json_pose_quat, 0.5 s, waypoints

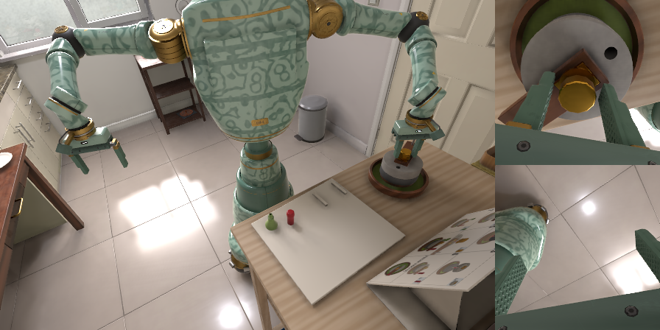R 260 -503 253, 0 0 -100, -1 -100 0, 110. L 310 459 125, 0 0 -100, -20 -98 1, 46. Base. Camera 928 -99 738, -75 3 -66, 14 98 -11
{"right": {"position": [0.260, -0.503, 0.253], "rotation": [0.000, 1.000, -0.005, 0.000], "gripper": 0.110}, "left": {"position": [0.310, 0.459, 0.125], "rotation": [0.002, 0.995, -0.101, -0.002], "gripper": 0.046}, "base": [0.000, 0.000, 0.000]}

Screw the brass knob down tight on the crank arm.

{"right": {"rotation": [0.000, 1.000, 0.000, 0.000]}, "left": {"position": [0.309, 0.459, 0.126], "rotation": [0.002, 0.994, -0.113, -0.002], "gripper": 0.029}, "base": [0.000, 0.000, -0.001]}
